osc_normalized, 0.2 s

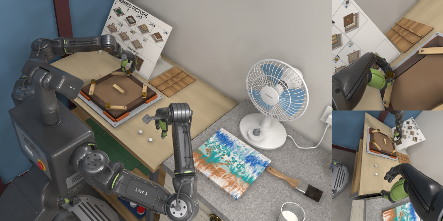R 332 -238 197, 0 0 -100, 49 87 0, 31, tips 15 24 124, 23 70 125, 6 70 125, -10 41 66, -21 39 59. L 586 242 63, -1 0 -100, -99 11 1, 17, tips 17 -30 124, 24 -61 125, 7 -63 125, -9 -40 62, -21 -40 56. Base. Camera -357 -825 1191, 55 46 -70, 70 -71 8

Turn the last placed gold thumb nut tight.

[0.000, 0.000, 0.000, 0.000, 0.000, 0.000, 0.36, 0.000, 0.000, 0.000, 0.000, 0.000, 0.000, 0.000, 0.000, 0.000, 0.000, 0.000, 0.000, 0.000, 0.000, 0.000, 0.002, 0.001, -0.003, 0.001, 0.001, -0.534, 0.96, -0.006, 0.002, -0.001, 0.000, 0.000, 0.000, 0.000, 0.000, 0.000, 0.000, 0.000, -0.008, -0.003, 0.003, -0.008, 0.000, 0.000, 0.000]
